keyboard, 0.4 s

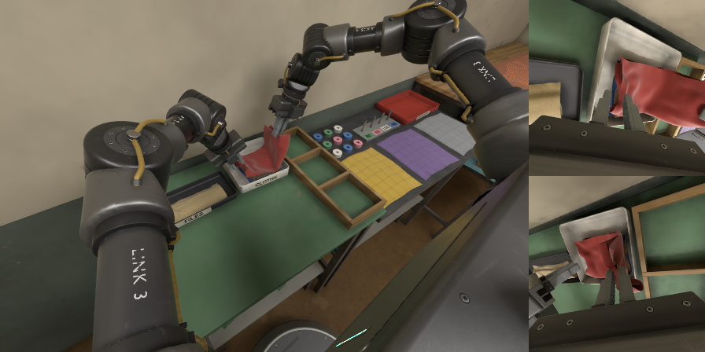R 65 482 638, -28 95 -13, 80 31 51, 8. L -64 546 553, 29 90 33, 77 -42 47, 21. Base. Camera 615, 3 74 67, 100 -5 0

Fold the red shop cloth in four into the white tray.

R> x4 L> a24 r38 s24
